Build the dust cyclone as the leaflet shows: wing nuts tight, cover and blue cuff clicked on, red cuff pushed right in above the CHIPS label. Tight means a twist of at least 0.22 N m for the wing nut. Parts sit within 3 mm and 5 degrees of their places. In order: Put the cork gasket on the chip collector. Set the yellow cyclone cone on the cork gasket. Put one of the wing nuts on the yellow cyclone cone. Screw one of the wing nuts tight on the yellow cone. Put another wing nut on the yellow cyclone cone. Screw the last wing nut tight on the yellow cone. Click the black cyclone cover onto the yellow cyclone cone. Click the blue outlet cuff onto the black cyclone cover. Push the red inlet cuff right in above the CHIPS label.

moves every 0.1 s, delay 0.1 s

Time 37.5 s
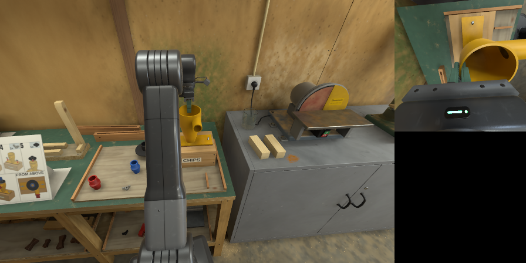C537 R489614441500600500509500400004e478535351

R500499499500500500520
hold
hold
hold
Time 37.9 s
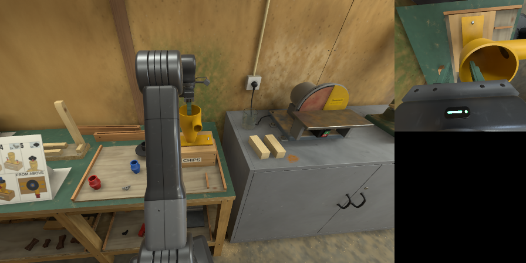C537 R489614441500600500509500400046e478535351

R499491497
R497479494
R494465489500499501500
R492456486
R485461479500498502500
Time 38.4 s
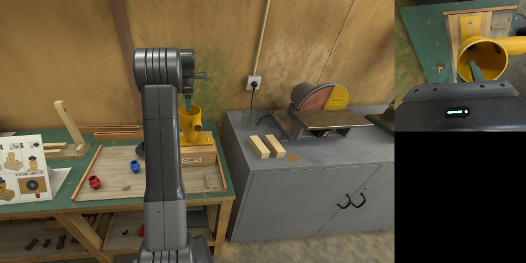C537 R487604438499600500510500401046e478531345

R474477471500497503500
R467500467499496504500
R464519468499496504500
R465531469499497504500
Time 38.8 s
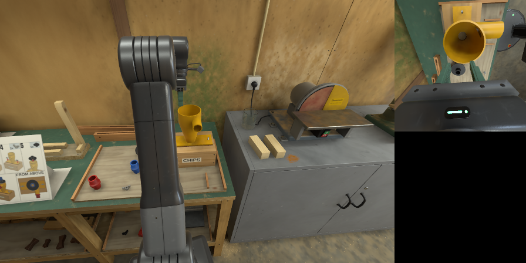C537 R476598427495600500515500401046e475524334

R466533469499497504500
R466533469499496504500
R466533470499496504500
R466533470499496504500
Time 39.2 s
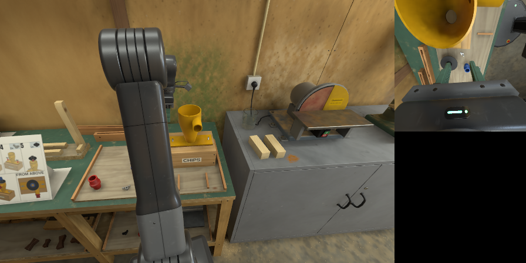C537 R461613414489599498520500402046e471522328

R466534470499496504500
R467534470499497504500
R467534470499497504500
R467534471499496504500
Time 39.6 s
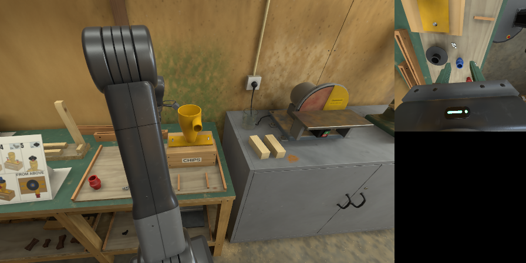C537 R447627402484599496525500403046e467521326

R467535471499495505500
R467535471499496505500
R467535471499496505500
R468536471498496505500
